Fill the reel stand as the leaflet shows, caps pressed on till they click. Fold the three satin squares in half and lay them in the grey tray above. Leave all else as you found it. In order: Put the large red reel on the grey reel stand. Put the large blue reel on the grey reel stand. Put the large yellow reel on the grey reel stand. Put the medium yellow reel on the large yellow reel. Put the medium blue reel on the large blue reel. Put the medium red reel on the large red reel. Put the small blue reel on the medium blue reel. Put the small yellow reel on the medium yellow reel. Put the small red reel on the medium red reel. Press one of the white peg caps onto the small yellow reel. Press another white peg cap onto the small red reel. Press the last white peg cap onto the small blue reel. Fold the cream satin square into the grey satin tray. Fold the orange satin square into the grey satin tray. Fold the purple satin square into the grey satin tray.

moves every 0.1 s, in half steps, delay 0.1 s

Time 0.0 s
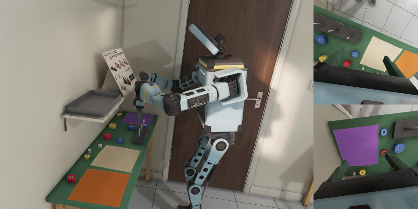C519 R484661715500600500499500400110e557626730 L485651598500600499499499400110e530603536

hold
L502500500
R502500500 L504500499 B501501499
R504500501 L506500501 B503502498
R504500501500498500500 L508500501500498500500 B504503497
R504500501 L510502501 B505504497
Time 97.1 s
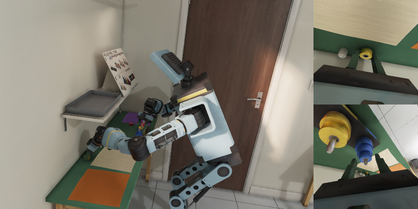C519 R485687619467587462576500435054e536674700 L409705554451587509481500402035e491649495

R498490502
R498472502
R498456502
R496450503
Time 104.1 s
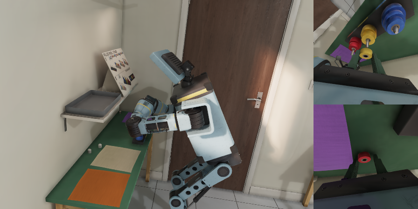C519 R463705689450586492517500401043e563675713 L488675641478587544411500455035e482643544

hold
R500500500500500500496
hold
R500500500500500500496
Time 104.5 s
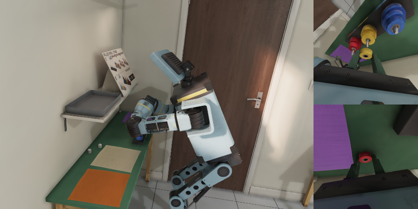C519 R463705689450586492517500401035e563675713 L488675641478587544411500455035e482643544

hold
R500500500500500500496
R500500500500500500505
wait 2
L500502498
L502504498
L502506498
L502508500
L500510500
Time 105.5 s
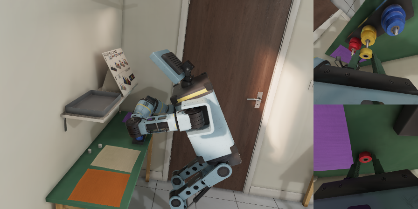C519 R463705689450586492517500401035e563675713 L488676641478587544411500455035e482644543

L500512500
L500512500
L500512500
L500512500
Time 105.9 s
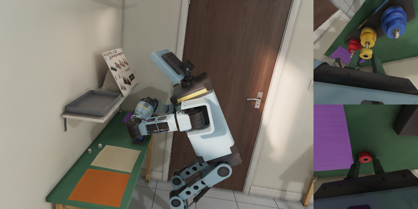C519 R463705689450586492517500401035e563675713 L488678641478587544411500455035e482645543

L500512500
L500510500
L500510500
L500512500
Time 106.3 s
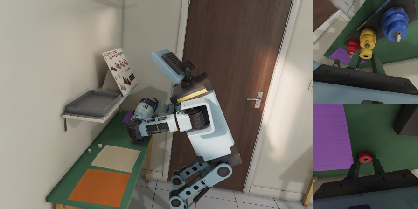C519 R463705689450586492517500401035e563675713 L488681641478587544411500455035e483647543

L500512500
L500512500
L500512500
L500512500
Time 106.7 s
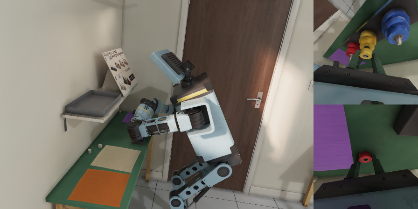C519 R463705689450586492517500401035e563675713 L488683641478587544411500455035e483648543

L500510500
L500510500
L500512500
L500512500
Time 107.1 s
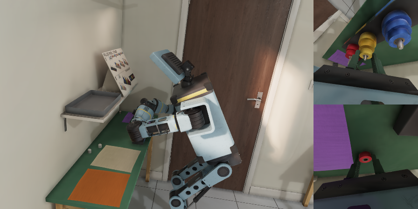C519 R463705689450586492517500401035e563675713 L488686641478587544411500455035e484649542

L500508500
hold
L500506500500500500500
L500500500
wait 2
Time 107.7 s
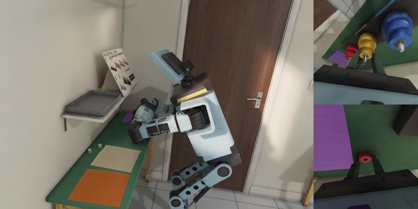C519 R464705689450586492517500401035e563675713 L488687641477587544411500455035e484650542

hold
hold
hold
L500500500500500500515
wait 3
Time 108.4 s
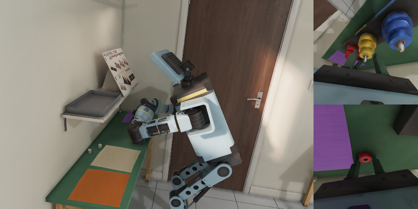C519 R463705689450586492517500401035e563675713 L488687641477587544411500455050e484650542

L500496500
L500484498
L502470498
L501458496
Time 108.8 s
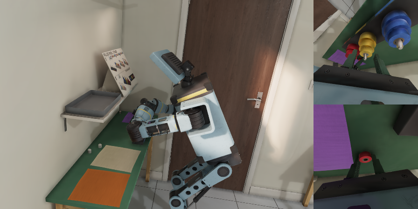C519 R463705689450586492517500401035e563675713 L488683641477587544411500455050e483648542

L495454491500498500500
L481458479500494500500
R500494498 L467472467500490500500
R503484495 L452492452500486500500
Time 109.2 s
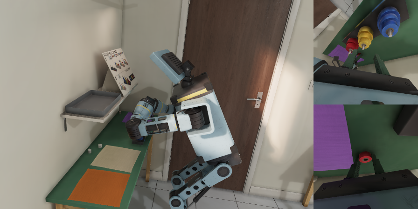C519 R464705689450586491517500401035e563675713 L485675636475587544413500451050e482644539

R505468493 L445506443500482500500
R507450491 L441510440500482500500e497498442
R510438486500498500500 L439510440500482500500
R515434482500496500500 L441512440500482500500
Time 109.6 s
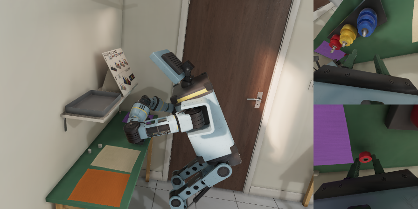C519 R465695686450586491517500402035e561673715 L472676624470586540420500440050e481644527

R521438477500490500500 L441518442500480498500
R524446470500482498500 L443526444498480498500
R527452466500474498500 L443534446498478500500
R529454463500472500500 L446538447500478500500
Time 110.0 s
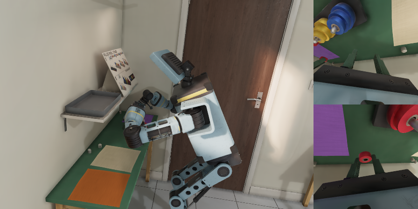C519 R469684681452587487527500404035e560670717 L461681613466587535429500430050e482646519

R531456463500472500500 L446540447500478500500e511508464
R533456461500474500500 L446540447498478500500
R537460460500474498500 L446540447498478500497
R544468459500472498500 L446538449500480500497
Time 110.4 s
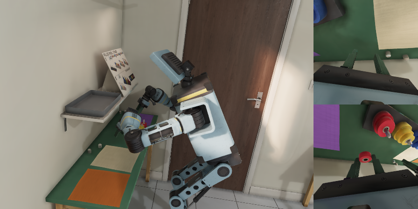C519 R477673672456587476548500412035e557665720 L448690600460587528443500418047e485649510

R552472458500472500500 L440530452500480500500
R556478457500474500500 L435522455500482498500
R547492465498478498500 L436514461500484500500
R531516475498484498500 L443510468500486500500
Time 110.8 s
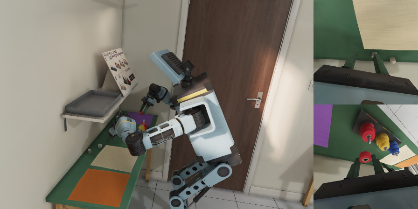C519 R488669664461587469562501422035e558664721 L436695592458588523453501412047e487650507

R516530485500492500500 L454508477500490500500
R507534495 L465502483498492500500
R502526500 L478500489e496490501
L489500496500498502500
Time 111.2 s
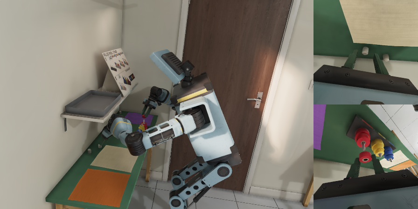C519 R491675661463587467567500425035e563665721 L427697587456588519460500408047e486650508

hold
hold
hold
R498502500
hold
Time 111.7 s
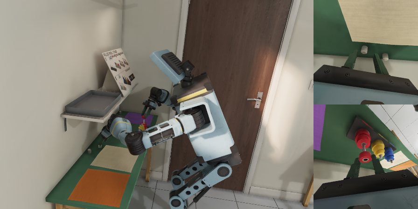C519 R491676661463587467566500425035e563666721 L426697587455587519460500408047e486649508

R498506500
R500508500
R500510500
R500512500e507510495
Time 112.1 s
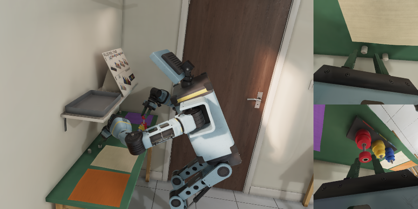C519 R490677661462587467566500425035e564666721 L426697587455587519460500408047e486649508

R500512500
R500512500
R500512500
R500512500
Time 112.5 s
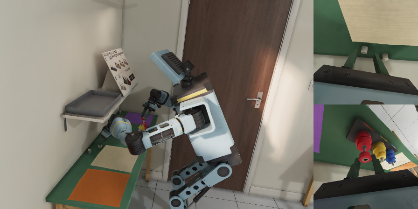C519 R490680661463587467566500425035e565668720 L426697587455587519460500408047e486649508

R500510500
R500510500
R500512500
R500512500
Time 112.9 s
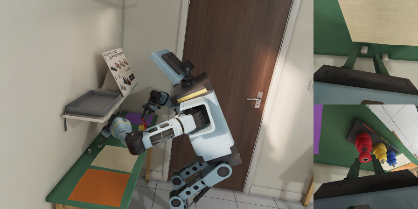C519 R490682661463587467566500425035e567668720 L426697587455587519460500408047e486649508

R500512500
R500512500
R500512500
R500510500
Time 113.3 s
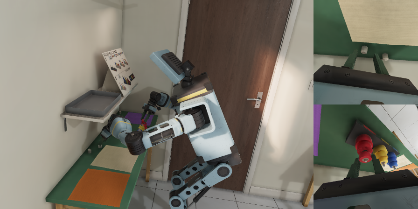C519 R490685661462587467566500425035e568669720 L426697587455587519460500408047e486649508

R500510500
R500512500
R500512500
R502508500
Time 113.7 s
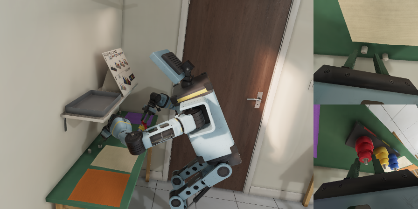C519 R490687661462587467566500425035e569670719 L426697587455587519460500408047e486649508

hold
R500500500
hold
hold
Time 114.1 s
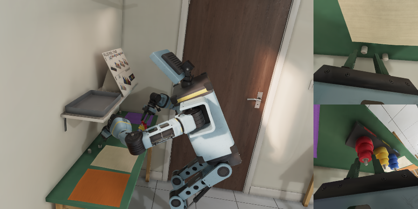C519 R490687661462587467566500425035e570670719 L426697587455587519460500408047e486649508

hold
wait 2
R500500500500500500515
hold
hold
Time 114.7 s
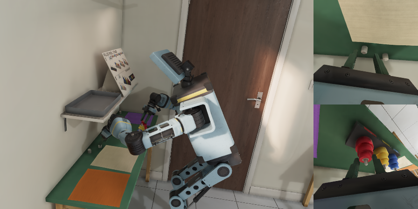C519 R490687661462587467566500425046e569670719 L426697587455587519460500408047e486649508

hold
R500498500
R500490500
R500478500
R498464502
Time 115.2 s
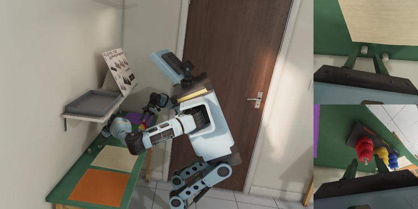C519 R490685661463587467566500425050e568669720 L426697587455587519460500408047e486649508

R497456505
R485456510500506500500
R474466518500512500500
R456488529498520500500
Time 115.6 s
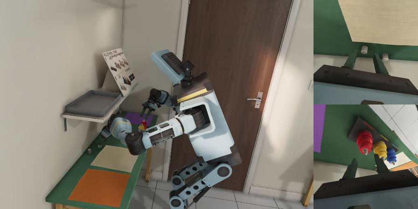C519 R488677663461587468564500423050e563666721 L426697587455587519460500408047e486649508

R443508539498526500500
R437516542498528502500
R436518544500530502497
R438520546500530502500 L496506503
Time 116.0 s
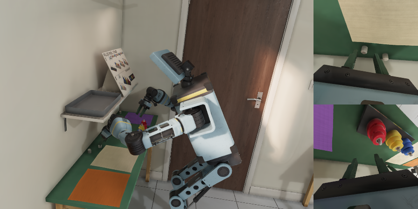C519 R476678671455586475548499412048e558667719 L426697587455587519460500408047e486649508

R441520549500530502500 L491512505500500500497
R448524560500530502500 L489518508
R454528570500530502500 L487520508500500500495
R458530573500528502500 L487520508
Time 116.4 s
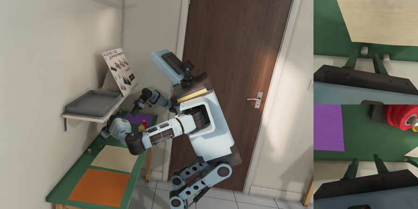C519 R465682681451586484530500405047e556668717 L424699587456587519460500408044e486650509

R461530575501528504500 L485520508
R463530576501528504500 L487518508
R463528576500528502500 L491514505
R461526577500528502500 L494508503
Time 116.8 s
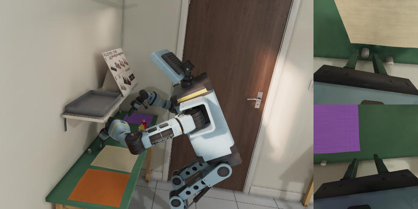C519 R457689698447585495510500400047e556669716 L421703589456588519460500408041e486651513

R463526576500528502500
R467520580500526502500
R468512584500526502500
R470508585500526502500
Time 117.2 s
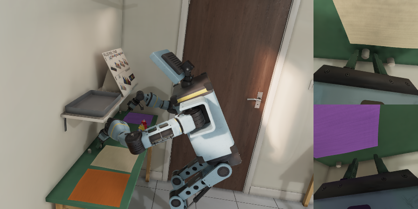C519 R449694715446584506489500401047e552669715 L421704590456588519460500408041e486652514

R470506583500524500500
R471504579500524500500
R473504575502522500500
R477504566502520500500
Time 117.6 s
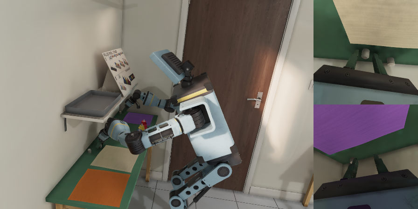C519 R442696733448584515471499404047e545666714 L421704590456587519460500408041e486652514

R482502555500516500500
R488502540500512500500
R490502528502508502500
R494500513
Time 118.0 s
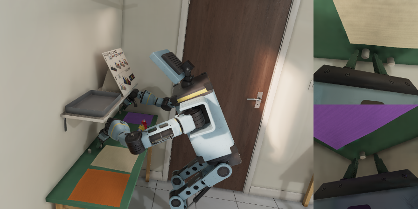C519 R438697745451584521459499409047e539663713 L421704590456587519460500408041e486652514

R499500504
R500500500500500500500
L500500500500500500460
hold
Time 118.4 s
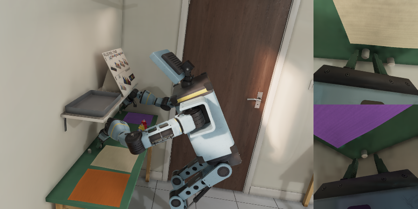C519 R438697747451584523458500409047e538662713 L421704590456587519460500408041e486652514

hold
hold
hold
L500500500
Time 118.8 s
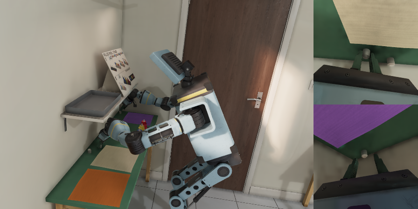C519 R438697747451584523458500409047e538662713 L421704590456587519460500408021e486652514

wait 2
L508490499
L516480498
L526468496
L536464499500502500500
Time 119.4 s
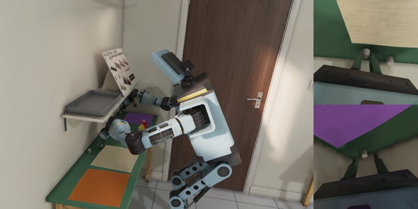C519 R438697747451584523458500409047e538662713 L423701589455587519460500408021e486651512

L550464513500506500500
L563470527500512500500e499490490
L570478538500518500500
R500500502500500500497 L574484546500522498500
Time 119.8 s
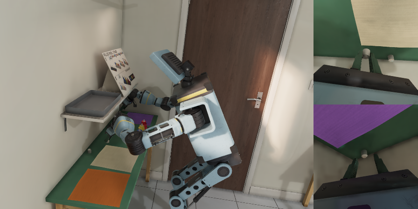C519 R438697747450584523458500409047e538662713 L435694593456587522455500411021e486650509

R496506503 L572482550500522498500
R491512505 L567474553500520500500
R487518508 L561466554500520500500
R485520508500502500496 L555460557500522498500e485482535
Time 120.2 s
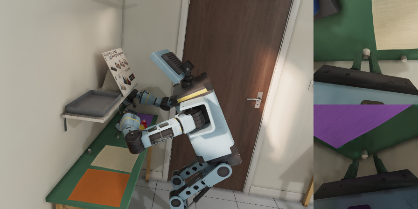C519 R436699748450584523458500409044e537662712 L450689604460587529441500419021e485650512

R485520510 L553456557500522498500e483478537
R485520510 L553454559500522500500e486480541
R487518508 L553456559500522500500e488482544
R489514506 L555456558502522500500e491484548
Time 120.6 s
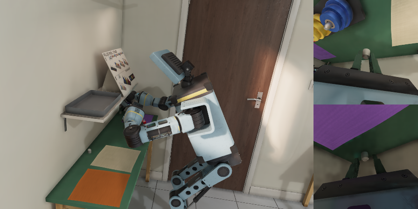C519 R433703750451584523457500410040e533661710 L462680616466587535428500430021e482646520

R495510505 L557460556502520500500e491484550
R498502500500500500497 L559466558500520500500e494484553
R500500500500500500497 L561472560500520500500e496484557
R500500500 L561476560500520500500
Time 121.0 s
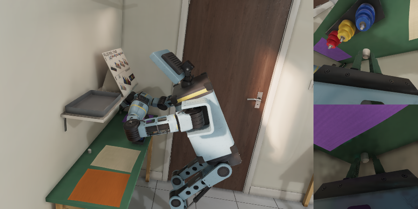C519 R432704750451584523457500410037e531660709 L474672628472587540418500442021e480642531

L559482556500518500500
L554488551500516500500
L540510535502512500500
L521528519502508500500
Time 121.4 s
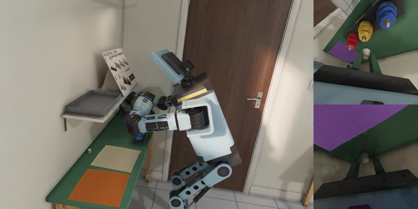C519 R432705751451584523457500410037e531660709 L486669640477587543412500453021e481640543

L507534507
L500528502
L500518500
hold
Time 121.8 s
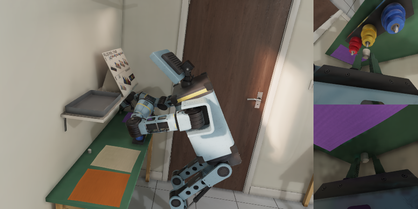C519 R432705751451584523457500410037e531660709 L488675642478587544411500455021e482644544

hold
R500500500500500500463
hold
hold
hold
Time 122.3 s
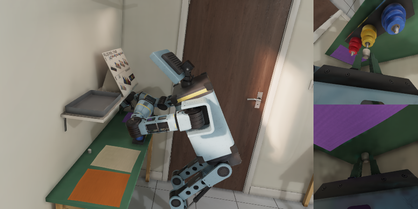C519 R432705751451584523457500410021e531660709 L488675641478587544411500455021e482644544

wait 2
L500502498
hold
L500504498
L500508498
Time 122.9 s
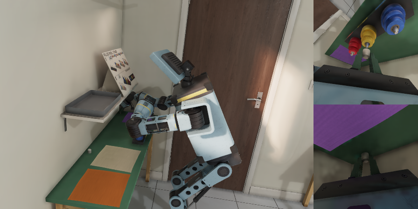C519 R432705751451584523457500410021e531660709 L488676641478587544411500455021e482644544

L502512498
L502512500
L500512500
L500512500
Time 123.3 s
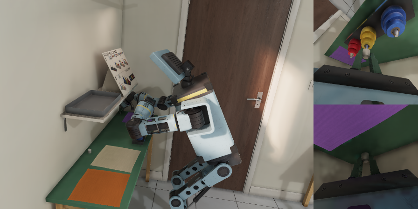C519 R432705751451584523457500410021e531660709 L488678641478587544411500455021e483645543

L500512500
L500512500498500500500
L500512498
L500512498
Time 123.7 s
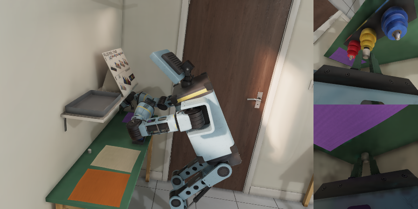C519 R432705751451584523457500410021e531660709 L488680641478587544411500455021e483647543

L500512498
L500500500
hold
hold
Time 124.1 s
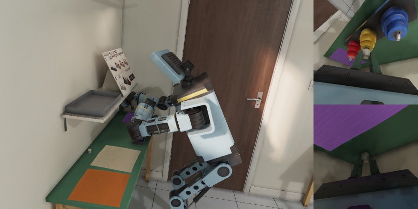C519 R432705751451584523457500410021e531660709 L488681641478587544411500455021e483647543

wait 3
L500502498
L500506498
L500512498
L500518498
